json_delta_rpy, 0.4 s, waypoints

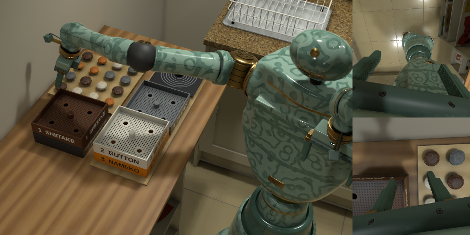R 323 -802 130, 15 -27 -95, -89 -46 -1, 58. L 309 162 377, 0 0 -100, 0 -100 0, 110. Base. Camera 1183 330 1327, -57 -41 -71, -62 78 5

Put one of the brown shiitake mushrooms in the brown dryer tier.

{"right": {"position": {"x": -27.7, "y": -42.8, "z": -25.6}, "rotation": {"roll": -6.1, "pitch": -2.5, "yaw": 3.4}}, "left": {"position": {"x": 0.0, "y": 0.1, "z": 0.1}}, "base": {"forward": 0.0, "left": -0.1, "turn_left": 0.0}}
